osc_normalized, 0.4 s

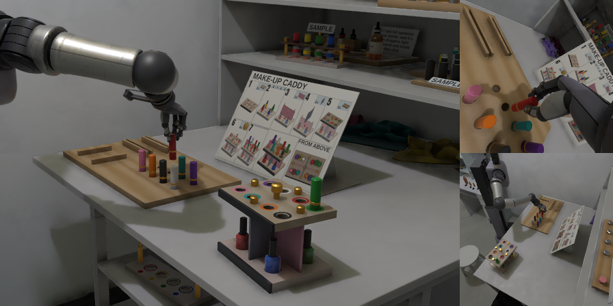R 470 -251 882, 0 0 -100, 100 -8 0, 13, tips 13 26 104, 20 52 106, 5 52 105, -8 34 51. Base. Camera -838 -1145 1327, 84 46 -30, 48 -88 2

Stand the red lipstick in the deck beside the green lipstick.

[-0.244, -0.439, 0.275, 0.009, -0.001, -0.172, 1.00, 0.000, 0.008, -0.005, -0.004, -0.008, -0.007, 0.000, 0.000, 0.000, 0.000, 0.006, -0.011, 0.000, 0.000, 0.000]
